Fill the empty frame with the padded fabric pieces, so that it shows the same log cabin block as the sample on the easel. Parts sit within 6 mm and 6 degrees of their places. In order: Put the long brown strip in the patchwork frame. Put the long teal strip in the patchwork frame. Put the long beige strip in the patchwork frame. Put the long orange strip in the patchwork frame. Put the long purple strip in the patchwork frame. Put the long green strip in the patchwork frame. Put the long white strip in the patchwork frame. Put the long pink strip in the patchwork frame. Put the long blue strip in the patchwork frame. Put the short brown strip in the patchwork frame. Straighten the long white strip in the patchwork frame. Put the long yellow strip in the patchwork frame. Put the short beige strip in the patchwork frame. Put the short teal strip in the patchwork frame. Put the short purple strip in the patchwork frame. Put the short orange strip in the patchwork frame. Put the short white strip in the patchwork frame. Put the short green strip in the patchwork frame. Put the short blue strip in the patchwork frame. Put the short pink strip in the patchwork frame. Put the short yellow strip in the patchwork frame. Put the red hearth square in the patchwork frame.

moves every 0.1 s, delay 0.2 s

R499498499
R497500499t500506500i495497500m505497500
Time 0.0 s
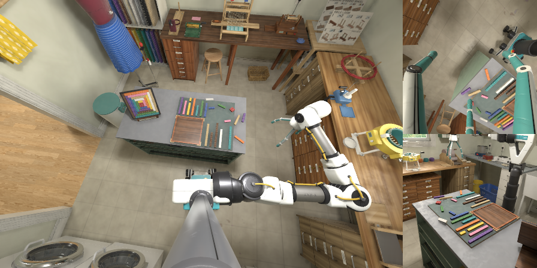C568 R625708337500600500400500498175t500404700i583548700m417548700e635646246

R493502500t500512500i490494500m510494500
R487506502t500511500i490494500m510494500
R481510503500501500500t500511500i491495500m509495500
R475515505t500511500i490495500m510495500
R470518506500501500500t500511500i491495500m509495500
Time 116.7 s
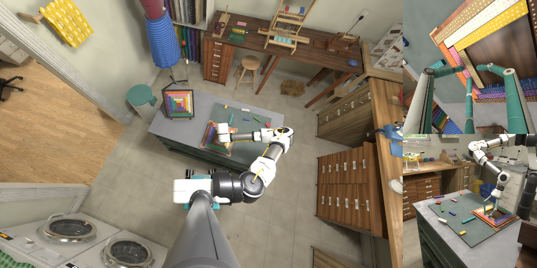C568 R537779373513593535404521482035t500477699i523514699m480510698e605677318

hold
Rm500501500
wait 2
R499493499e502493501
R500487500500501500500
R503484505498503501500
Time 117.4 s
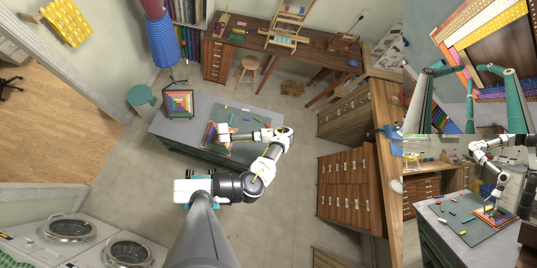C568 R537779373513593535404521482038t500475699i522513699m478513699e605677318

R509485512496507502500
R518488525492513504500
R527490538488519506500
R536493548485524509500
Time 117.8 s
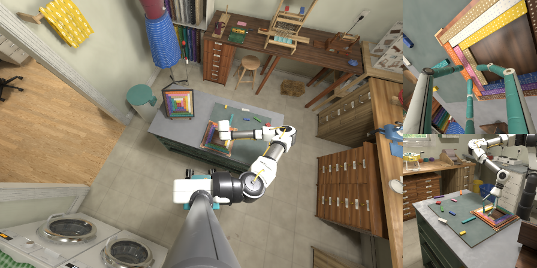C568 R539775376514594532403519486038t500475699i522513699m478513699e606673319

R540495554484527511500
R540499553485528512500
R536501548487525512500
R527504536491520510500
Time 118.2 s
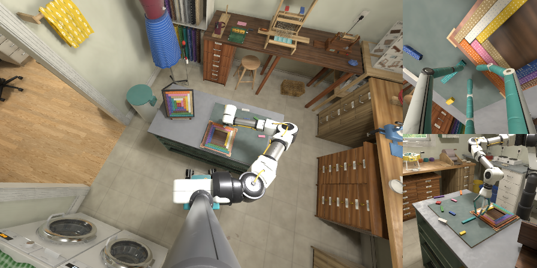C568 R551774390511599513401509510038t500475699i522513699m478513699e605669321

R519506524494514508500
R510505513
hold
hold
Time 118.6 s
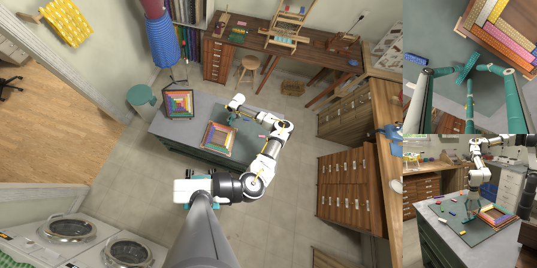C568 R559776401501600500405501531038t500475699i522513699m478513699e600669324

hold
hold
R499507498e497502502
R499515498
R499517499
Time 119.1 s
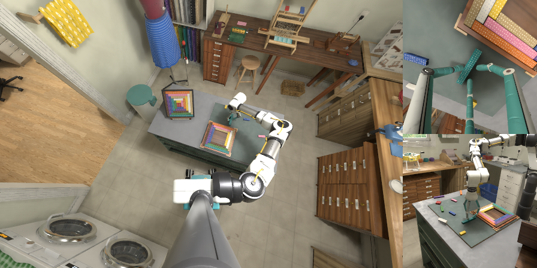C568 R559777402500600500405500532038t500475699i522513699m478513699e599670325

R499514499
R499508499
hold
hold
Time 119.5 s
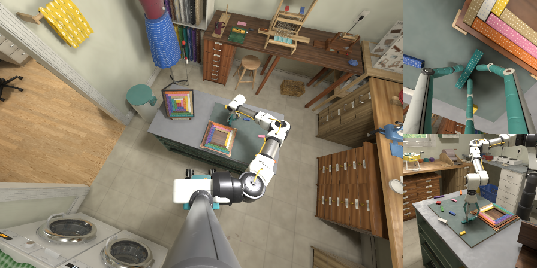C568 R560782402500600500405500532038t500475699i522513699m478513699e598672326

Rt500502500i498499500m502499500
Rt500504500i496498500m504498500
Rt500504500i496498500
Rt500504500i496498500m504498500
Rt500504500i496497500m503498500
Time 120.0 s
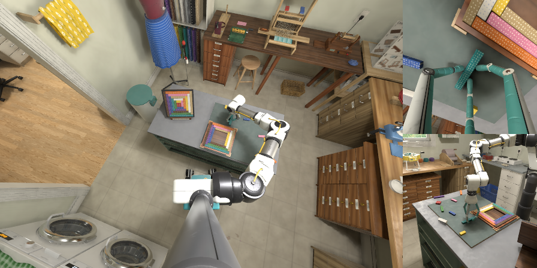C568 R560783402500600500405500532033t500477699i520512699m480512699e597672326

Rt500501500i499499500m500499500
Rt500504498i495497498m505497498
Rt500506498i492495497m508495497
R499497499
R499492499t500507499i496495499m504495499
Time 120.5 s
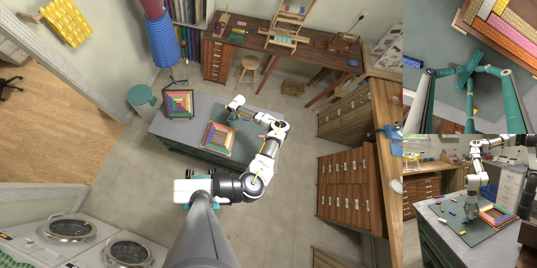C568 R560783402500600500405500532025t500480699i515510699m485510699e597672326

R498484498t500508498i499495499m501496500
R495476494500500501500m500496500
R489472488500500503500t500506498i499494499
R480474478501501505500
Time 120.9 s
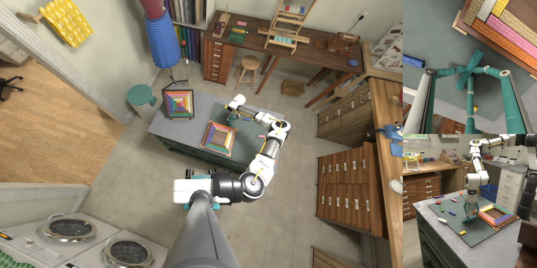C568 R559780401500600500405500532020t500481699i512509698m488509698e598672326

R472478467501501508500t500507498i500494499m500494499
R463485458501501510500t500507498i496497498m503496498e524495478
R458490452501500512500e524498476
R455495449501500513500e522501476
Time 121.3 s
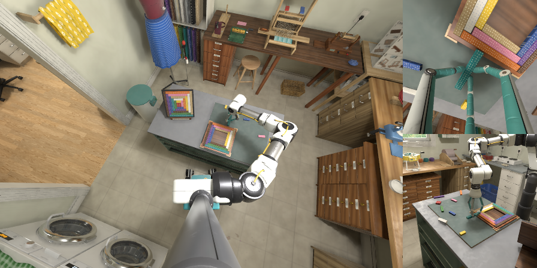C568 R554773396495600501406495533020t500480699i512508698m488509698e604668322

R454497447501500514500i498495499e521505475
R454499447501500514500e519506476
R454501447501501514500
R457504451501501513500
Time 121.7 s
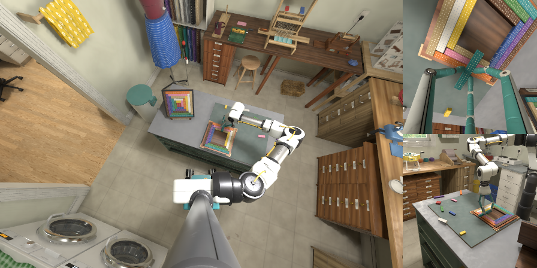C568 R538771379480598503408480533020t500480699i511509698m488509698e611668314

R461506456501500512500
R470507466501500509500
R479508476500500507500
R488506486
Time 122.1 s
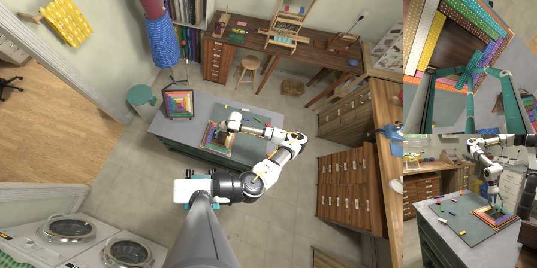C568 R525772365468595505411468533020t500480699i511509698m489509698e615672308

hold
hold
hold
hold
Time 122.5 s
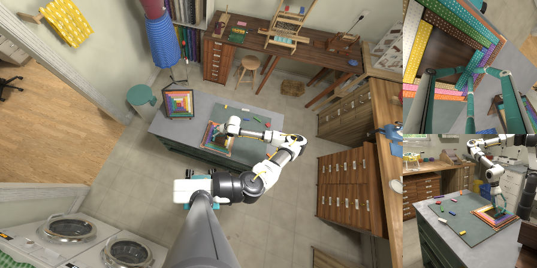C568 R519774359462592505413463533020t500480699i511509698m489509698e616674306

hold
R498505500
R497511501500499500500
R497511502
R498507503
R498505501503500499500
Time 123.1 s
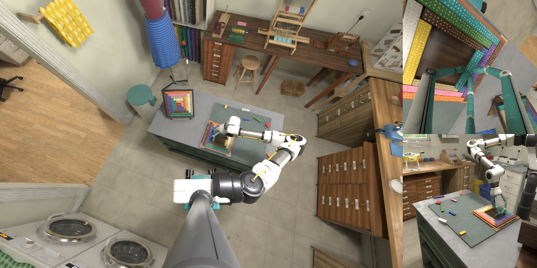C568 R519776360462592504413463533020t500480699i511509698m489509698e615675306

R498505499505500498500
R497504498507500498500
R496502498506500498500t500505499i498496499m501496499
Rt500502500i499499500m500499500
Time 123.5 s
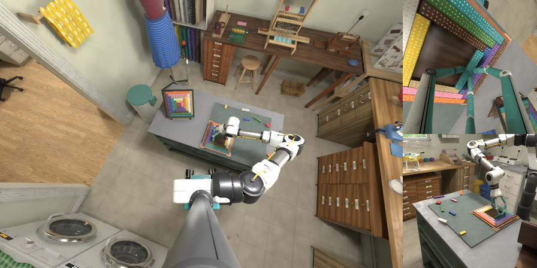C568 R519779360463593506413463532020t500480699i511509698m489509698e615677307

R497500499t500499500i501500500m499500500
Rt500499500i501501500m499501500
Rt500498500i502501500m498501500
Rt500498500i503501500m498501500
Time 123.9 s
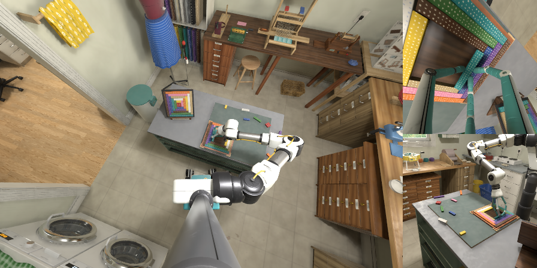C568 R518779361464593511412463530022t500479700i512509698m488509698e615678306

Rt500497500i504502500m496502500
Ri505502500m495502500
Ri505502501m495502501
Ri504501501m496501501
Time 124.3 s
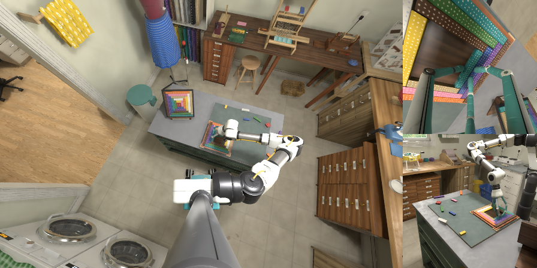C568 R518780361464593511412463530026t500477700i514511698m486510698e615678306

Ri503500501m497501501
Rm498500501
Rm498500501
Ri501500500
hold
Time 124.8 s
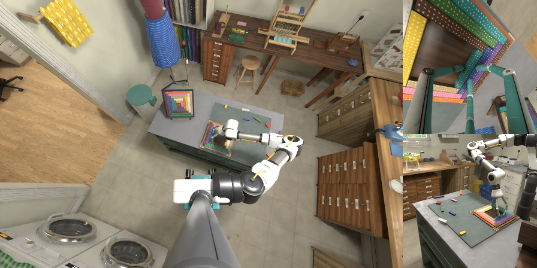C568 R518780361464593511412463530037t500475700i521512699m479513700e615678306

hold
R499493499
R501487499
R507484499
R516485499500501499500e511485491
R532487500500501497500e516480485
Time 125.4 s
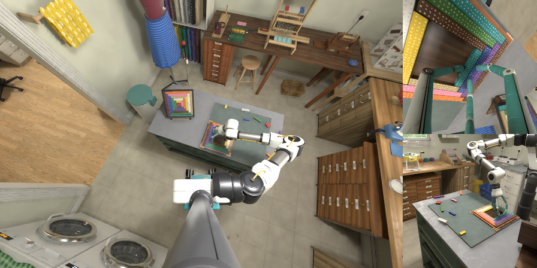C568 R518777360464593511412463530038t500475700i522512699m478513700e615678306

R548490500499502496500
R562493500498503495500
R572495499498503495500
R577496500498503494500
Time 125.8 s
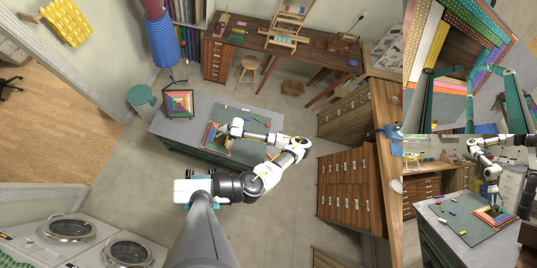C568 R530774361467594511412465531038t500475700i522512699m478513700e620672301

R579497500498503494500
R579498501498503494500
R579498500498503494500
R579498500498503494500
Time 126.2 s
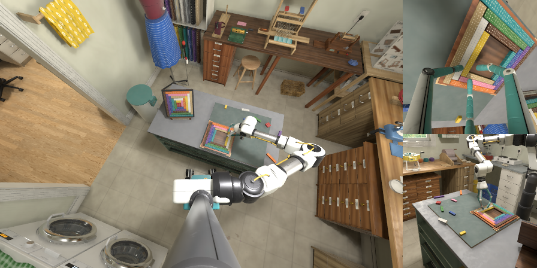C568 R555773361473596510411471535038t500475700i522512699m478513700e627666290

R579498500497504494500
R579498500497504493500e507488482
R580498500497503493500e505489487
R580498501498503494500
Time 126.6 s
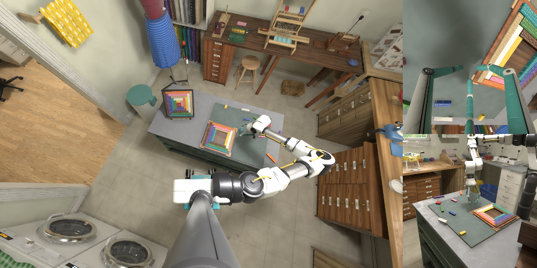C568 R578773362478597509411477539038t500475700i522512699m478513700e631662281

R580498500498503494500
R579498500498503494500
R579498500497504494500
R579498500497504494500
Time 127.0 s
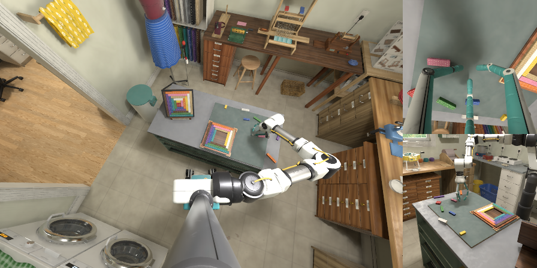C568 R608773362486599507411484543038t500475700i522512699m478513700e632659277

R579498501497503493500
R579498500497503493500
R578500500497503494500
R573502500498503494500e492508526
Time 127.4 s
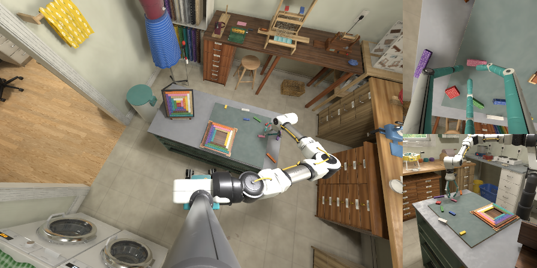C568 R635773363492600504412491546038t500475700i522512699m478513700e632659277

R564504500498503495500e489508528
R548505500499502495500
R533506499499502496500
R518504499
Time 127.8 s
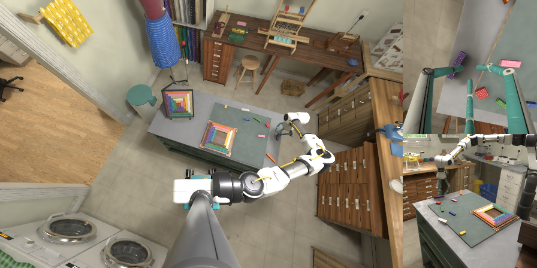C568 R659775363497600501413497550038t500475700i522512699m478513700e629661283

hold
hold
hold
hold
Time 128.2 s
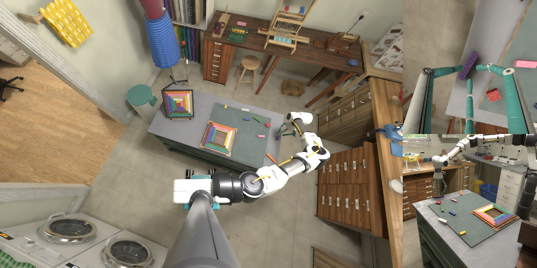C568 R666777363500600500414500551038t500475700i522512699m478513700e627663287

hold
hold
R498498498
R497497498
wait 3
R498505498
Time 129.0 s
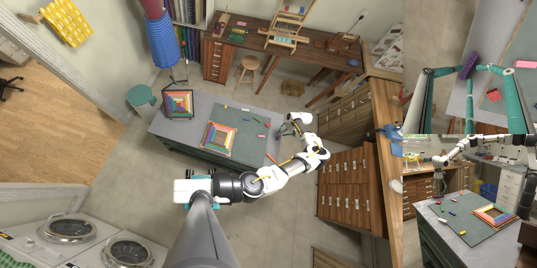C568 R665777363500600500414500551038t500475700i522512699m478513700e628663287

R499512498500499500500
R499518498
R499520499
R498518499
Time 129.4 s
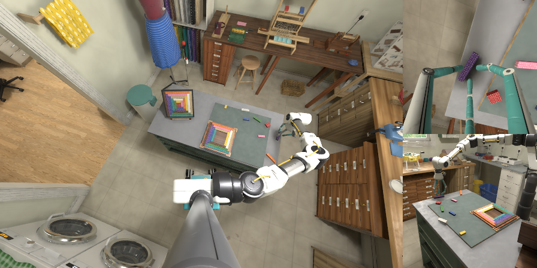C568 R665778363500600500414500551038t500475700i522512699m478513700e627664288

R498513499t500503500i498499500m503498500
R498507498t500505500i496498500m505497500
Rt500505500m505497500
Rt500505500i496498500m505497500
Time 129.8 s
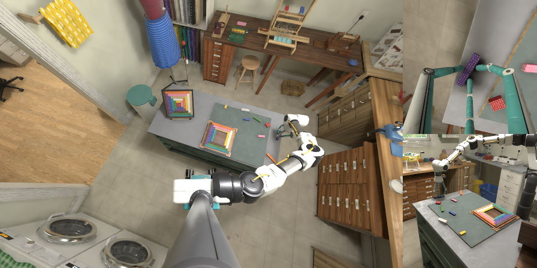C568 R666785363500600500413500550034t500477700i521512699m480512700e625667291

Rt500501500i496498500
Rt500502499i499499500m502498499
Rt500506498i495496498m507495497
Rt500509497i493495497m509494496
R498496498
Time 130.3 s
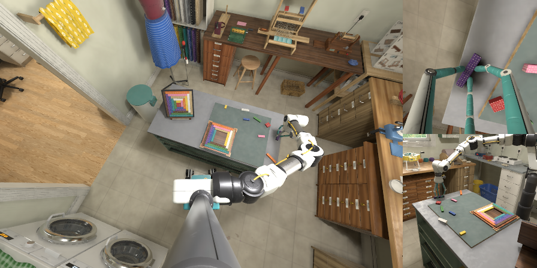C568 R666786363500600500413500550026t500480700i517510700m484510700e625667291

R498488499i496495499m504495499
R497478499i499495499m501494499
R491469498500498500500m500494499
R483465496500494501500
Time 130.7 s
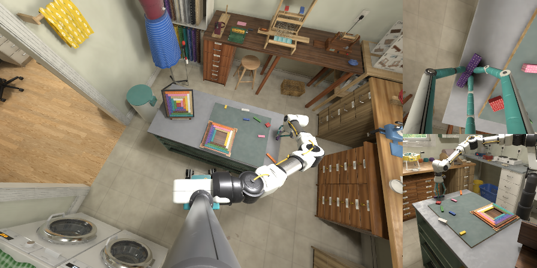C568 R665784363500600500413500550019t500481699i512509698m489509698e625667290

R468468493500489503500
R454473492501483504500
R440481491501478505500i500494499m499493499
R431487490500475506500
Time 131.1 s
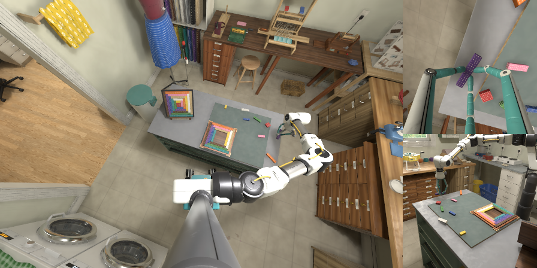C568 R659775362499600500410499543020t500481699i513509698m489509698e629662284

R427493489499473506500
R425496489499473507500t500508498i501494499
R425498489499472507500e501497500
R424499489498472507500
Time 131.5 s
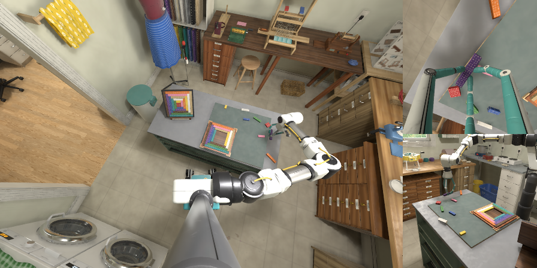C568 R637771359493600499402493517020t500480699i513509698m488508698e632659276

R424498490498472507500
R424499490497472506500
R424499490497473506500
R424499490496473506500
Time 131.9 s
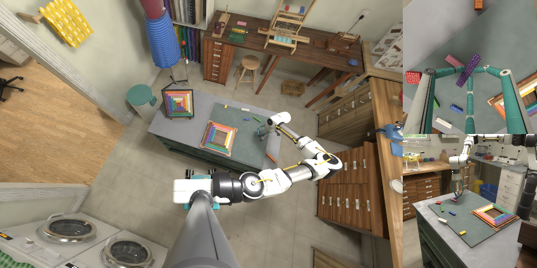C568 R616770356487599495401487489020t500480699i513508698m488508698e632657277

R424499490496472506500
R424499490495472505500
R424499490495472505500e484509537
R423499491495473505500e480508542
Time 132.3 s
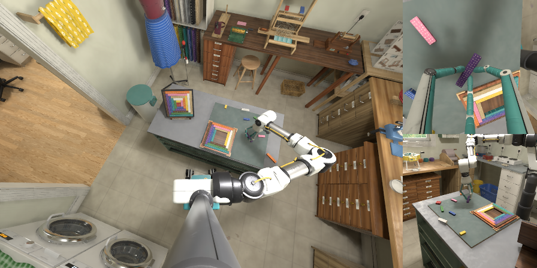C568 R588770352484598485412479457020t500480699i513508698m488508698e630660283

R423499491495473504500
R423499491494473504500
R422500490494472503500
R423501490494473503500e461514552
